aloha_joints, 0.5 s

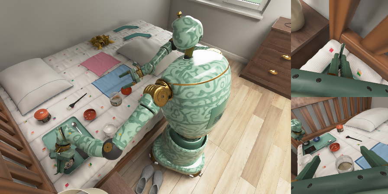R joints 105 6 -107 105 9 -37 -80, 502 213 211, 35 88 -32, 93 -37 0, 110. L joints -14 66 32 78 67 -112 -39, 271 785 88, -39 55 -74, 81 58 0, 7. Torso joints 125. Base. Camera -158 587 923, 48 -44 -76, -65 -76 2
[-0.239, 1.158, 0.550, 1.367, 1.173, -1.959, -0.674, 0.06, 1.828, 0.105, -1.872, 1.840, 0.157, -0.654, -1.399, 1.00, 0.125, 0.000, 0.000, 0.000]

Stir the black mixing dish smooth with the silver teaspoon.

[0.480, 1.183, -0.112, 0.978, 1.264, -2.381, -0.207, 0.00, 1.828, 0.106, -1.872, 1.841, 0.157, -0.655, -1.399, 1.00, 0.125, 0.000, 0.000, 0.000]
